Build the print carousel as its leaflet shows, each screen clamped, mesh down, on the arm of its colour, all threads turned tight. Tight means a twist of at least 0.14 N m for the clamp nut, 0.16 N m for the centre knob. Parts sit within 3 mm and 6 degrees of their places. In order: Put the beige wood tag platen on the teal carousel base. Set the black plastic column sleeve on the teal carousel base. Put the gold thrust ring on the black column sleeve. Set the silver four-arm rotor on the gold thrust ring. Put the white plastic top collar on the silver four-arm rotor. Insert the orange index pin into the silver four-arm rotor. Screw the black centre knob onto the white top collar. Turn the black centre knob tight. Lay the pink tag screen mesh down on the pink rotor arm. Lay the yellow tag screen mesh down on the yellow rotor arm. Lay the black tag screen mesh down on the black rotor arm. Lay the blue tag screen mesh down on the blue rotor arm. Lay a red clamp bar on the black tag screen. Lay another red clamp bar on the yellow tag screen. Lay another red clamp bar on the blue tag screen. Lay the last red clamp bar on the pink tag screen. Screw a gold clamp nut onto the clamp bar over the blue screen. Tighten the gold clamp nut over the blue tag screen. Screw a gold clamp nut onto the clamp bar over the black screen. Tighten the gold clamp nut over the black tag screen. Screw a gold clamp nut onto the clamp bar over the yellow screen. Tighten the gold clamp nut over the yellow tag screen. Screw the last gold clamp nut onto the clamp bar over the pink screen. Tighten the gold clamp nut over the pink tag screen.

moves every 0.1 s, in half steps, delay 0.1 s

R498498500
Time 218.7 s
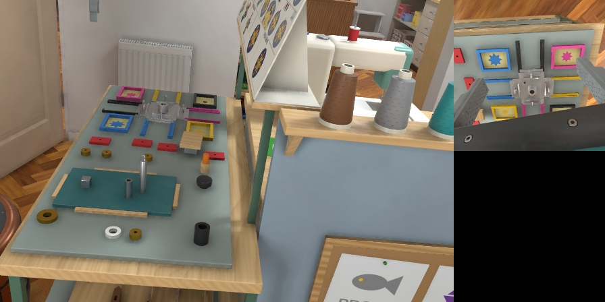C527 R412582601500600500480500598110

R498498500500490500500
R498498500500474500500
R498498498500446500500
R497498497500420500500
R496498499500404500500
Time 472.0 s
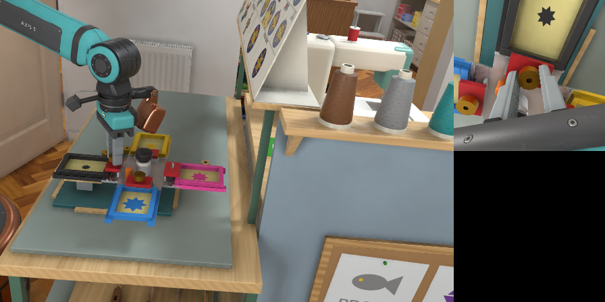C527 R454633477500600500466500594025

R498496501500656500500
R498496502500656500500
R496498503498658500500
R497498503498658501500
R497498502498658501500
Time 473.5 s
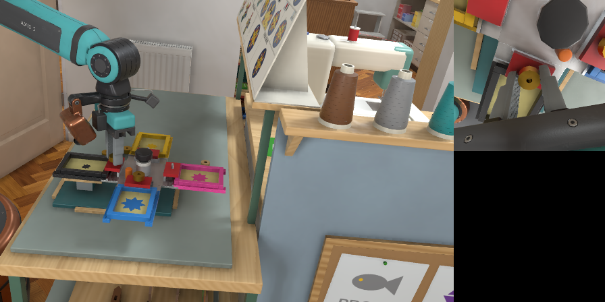C527 R454633477500600500542500409025

R497498501500414500500
R497498501500368500500
R497496501500350500500
R497496500500344500500
R498496501500344500500
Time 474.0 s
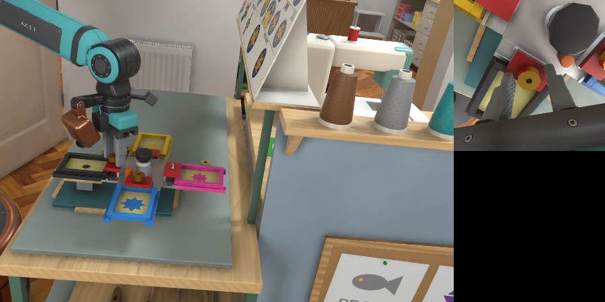C527 R454633477500600500584500445037

R498496501500344500500
R497496503500344500500
R498498502500344500500
R498498502500344498500
R497498501501344498500
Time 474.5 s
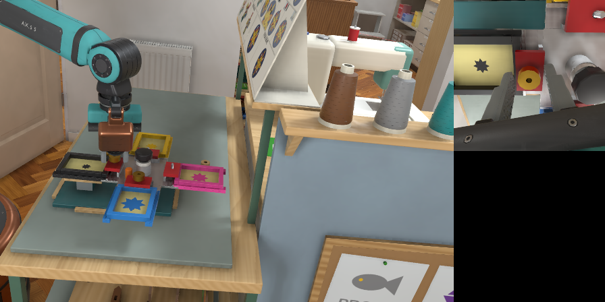C527 R454633477499600500591500543037

R497496501501344498500
R497496500500344500500
R497496500500344500500
R498498501500342500500
R498498500500342500500
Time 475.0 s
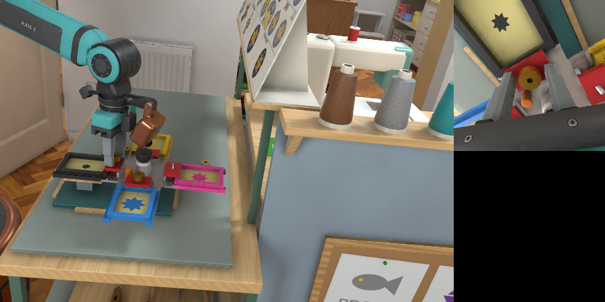C527 R454633477500600500511500599037

R498498502500342500500
R498496502500344500500
R497496501500344500500
R497496501500344500500
R497496500500344500500
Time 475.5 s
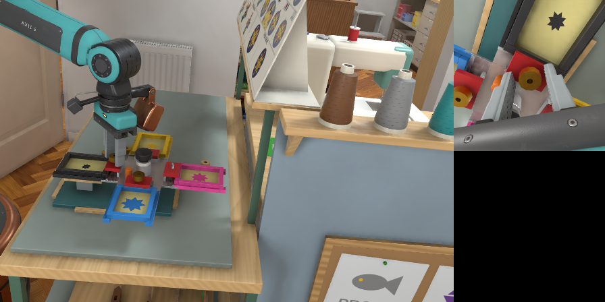C527 R454633477500600499421500561037

R498498501501344502500
R498498501501344502500
R498498500500344500500
R498496502500344500500
R498496501500364500500
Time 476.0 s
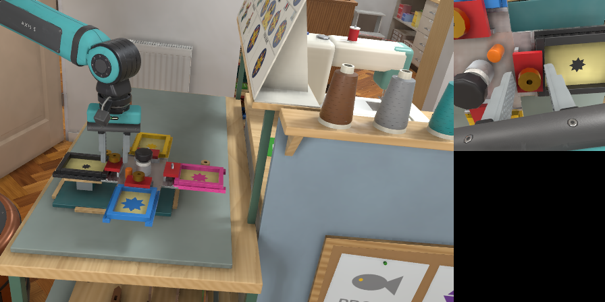C527 R454633477500600500406500465037

R499496502500406500500
hold
hold
hold
hold
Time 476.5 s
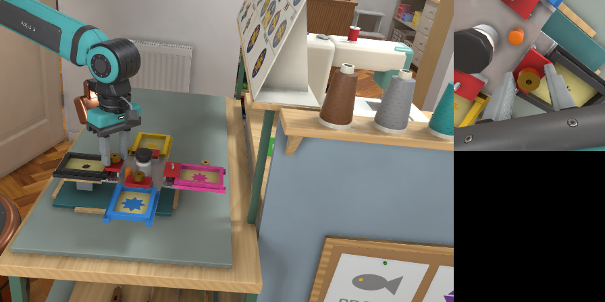C527 R454633477500600500435500424037

hold
R497498503500546500463
R497498503500590500500
R496498501500630500500
R497496500500648500500
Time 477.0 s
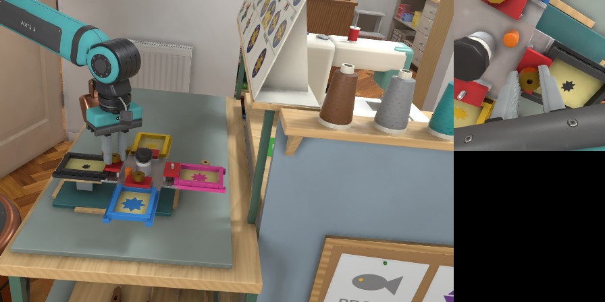C527 R454633477500600500414500449023

R497496501500654500500
R497496501500656500500
R498496500500656500500
R498498500500656498500
R498498501499658498500
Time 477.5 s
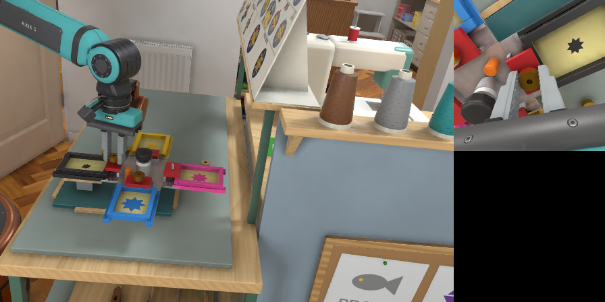C527 R454633477499600500411499545023

R498498501499658498500
R498496501499658498500
R500496500498656499500
R500496500498656499500
R500498500498656499500
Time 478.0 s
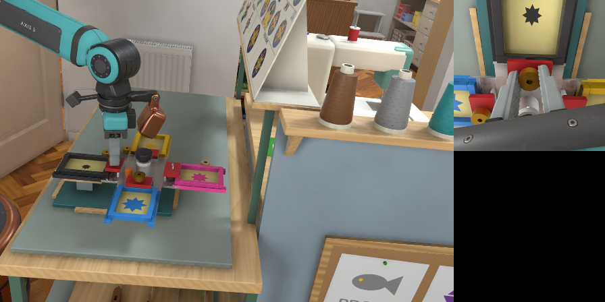C527 R454633476500600500492500600023

R500498502498656500500
R500496502498656500500
R499496503498656501500
R498496501499658498500
R499496501499658499500
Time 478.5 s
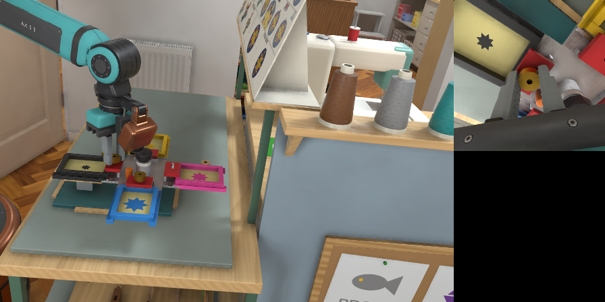C527 R454633476500600500581500559023

R499496502500658500500
R497496501500656500500
R498496500500656500500
R498496500500656500500
R498496500500656502500
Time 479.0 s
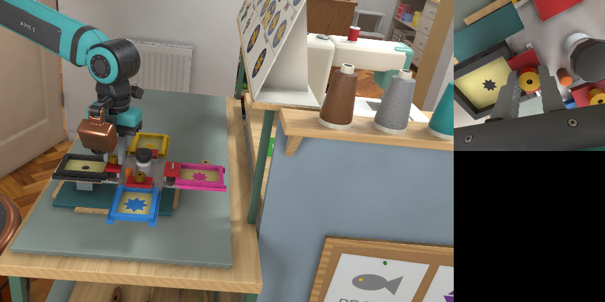C527 R454633476501600500592499462023

R498496501499656503500
R498496501498656501500
R496496501500600500500
R496496502500512500500
R497496501500428500513
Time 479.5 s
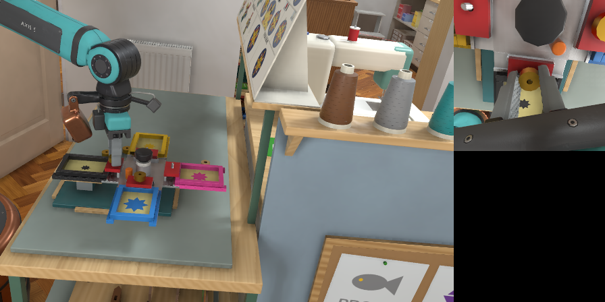C527 R454633476500600500536500407023

R497496501500376500500
R497496501500352500500
R496496502500346500500
R497496503500344500500
R497496502500344500500
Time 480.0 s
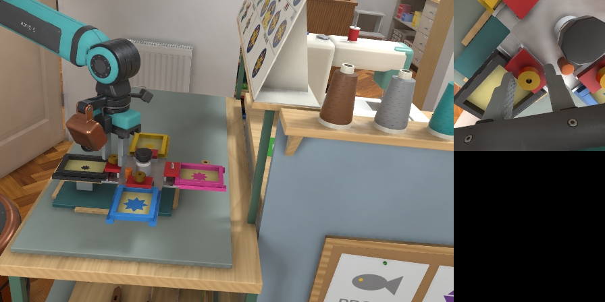C527 R454633476500600500595500469036

R499498503500342500500
R498498502500342500500
R498498502500344500500
R498496501500344500500
R497496501500344500500
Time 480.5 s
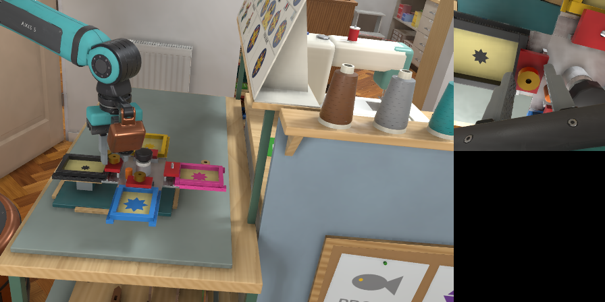C527 R454633476500600500576500565036

R499496502501344498500
R497498502502344499500
R496498502502344499500
R496498501500344500500
R498496502500342500500
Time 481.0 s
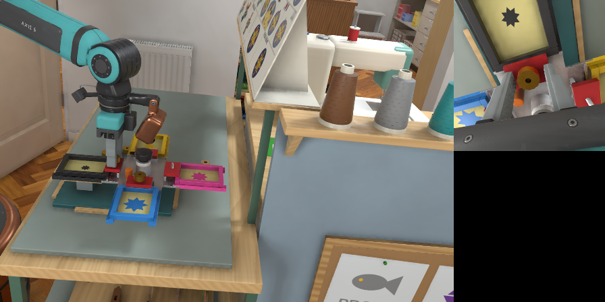C527 R454633476500600500485500599036

R498496502500342500500
R499496502501342498500
R499498502501344498500
R499498501500344500500
R498498501500344500500
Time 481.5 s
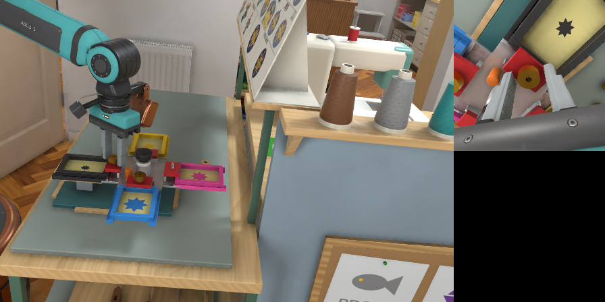C527 R454633476500600500408500538036

R498496501500344500500
R498496500500344500500
R498496502500344500500
R498498502500356500500
R497498503499398502500
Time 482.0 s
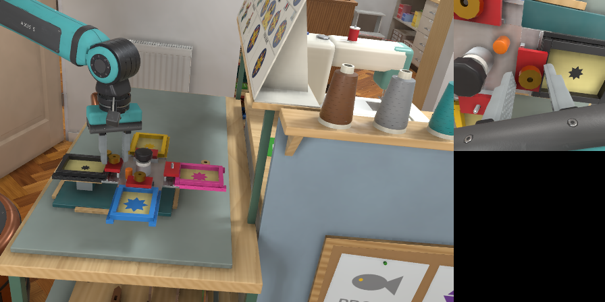C527 R454633476501600500418500442036

R496498502499442502500
hold
R499496501500492500500
R498496501
hold
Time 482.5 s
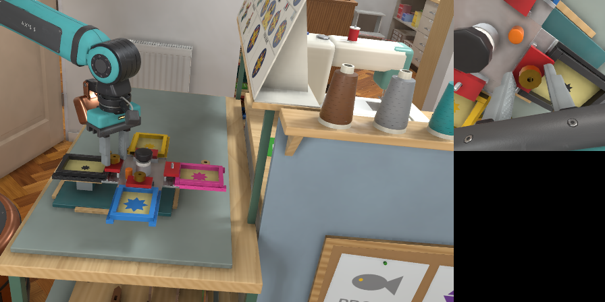C527 R454633477500600500436500423036

hold
R498498501500546500464
R498498501500592500500
R497498503500632500500
R499498502500648500500
R497498501500654500500
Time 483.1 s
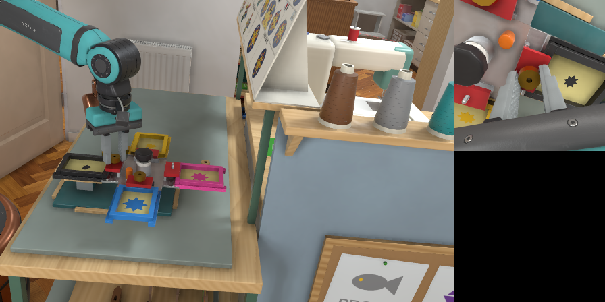C527 R454633477500600500409500457025

R497498501500656500500
R498496502498656500500
R496496502498656500500
R497496503498656501500
R496496502500658500500
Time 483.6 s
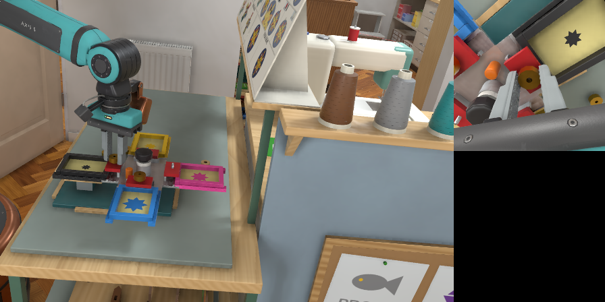C527 R454633477500600500416500554025

R497496502500658500500
R496496502500658500500
R496496503500656500500
R497496503500656500500
R498496502500656500500
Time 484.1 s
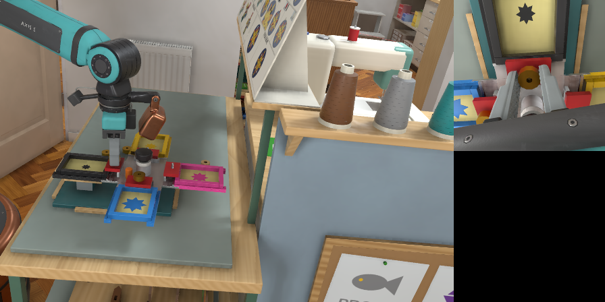C527 R454633477500600500502500600025

R496496502500656500500
R496496501498656501500
R497496502498656501500
R497496503499658501500
R498496503500658500500
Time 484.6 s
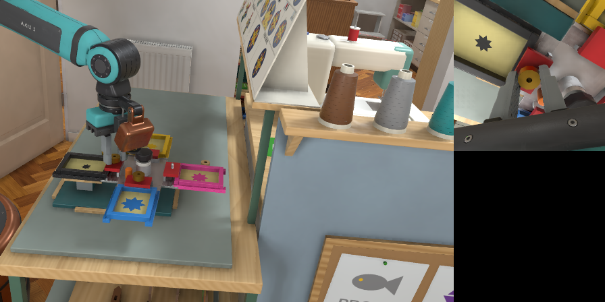C527 R454633477500600500586500551025

R497496501500658500500
R498496502500656500500
R498496502500656500500
R498496502500656500500
R499496503500656500500
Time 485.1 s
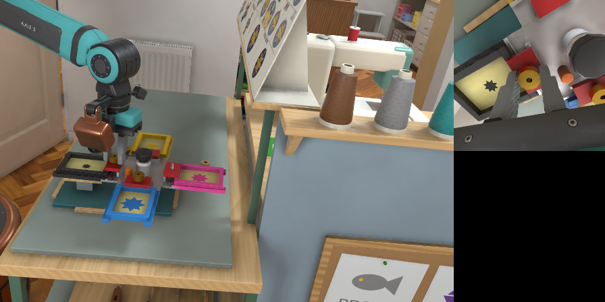C527 R454633477500600500588500453025

R498496501500656500500
R499496501500600500500
R499496502500512500500
R499496502500428500512
R497496501500376500500
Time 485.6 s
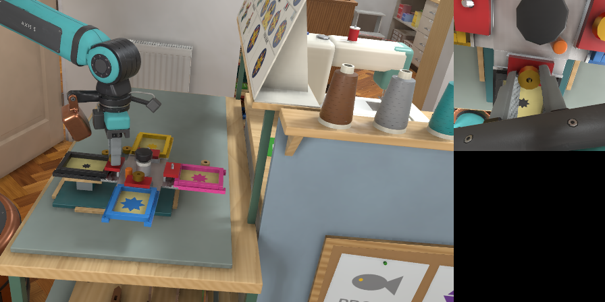C527 R454633477500600500540500409025

R497496501500354500500
R497498500500346500500
R499498501500344500500
R498498501500342500500
R498496501499342498500
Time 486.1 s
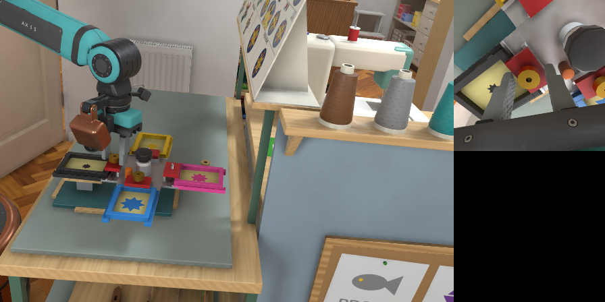C527 R454633477499600500598501479037

R498496500500344498500
R496496502500344498500
R497498501500344500500
R497498501500344500500
R497498500500344500500
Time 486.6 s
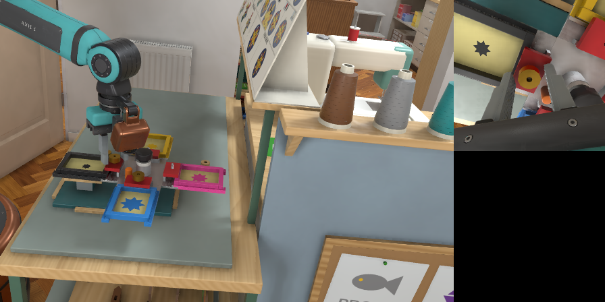C527 R454633477500600500569500572037

R497496500500344500500
R498496501500344500500
R498496501502342499500
R498496502502342500500
R498498502502344500500
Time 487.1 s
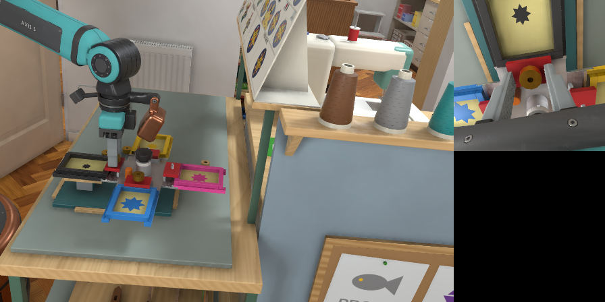C527 R454633477500600500475500597037

R497498501500344500500
R497498501500344500500
R497496500500344500500
R498496501500344500500
R498496501500344500500
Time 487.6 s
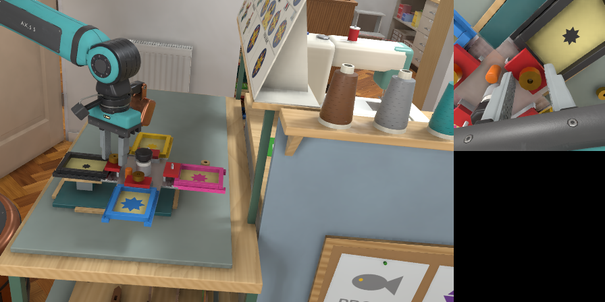C527 R454633477500600500404500529037

R498498500500342500500
R498498500500342500500
R498498502500356500500
R499496502500398500500
R499496502
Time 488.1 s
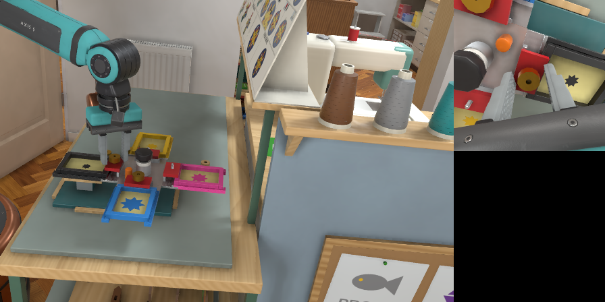C527 R454633477500600500424500435037

hold
hold
hold
hold
R497498503500500500463
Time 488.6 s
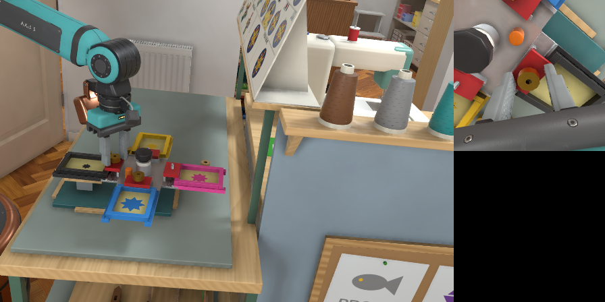C527 R454633477500600500436500424037

hold
hold
hold
R498496501500514500500
R497496500500554500500
